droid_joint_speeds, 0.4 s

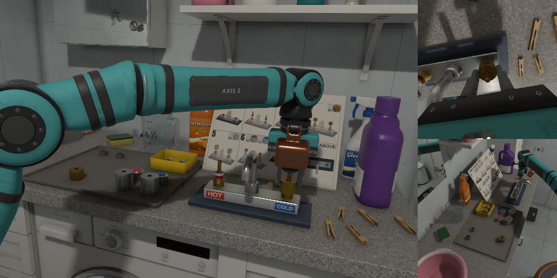R joints 40 21 69 0 90 132, 679 -518 90, 0 0 -100, 14 -99 0, 38. Camera -70 -622 381, 89 38 -26, 40 -91 4

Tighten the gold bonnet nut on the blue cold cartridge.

[0.00, 0.00, 0.00, 0.01, 0.01, -1.49, 0.51]
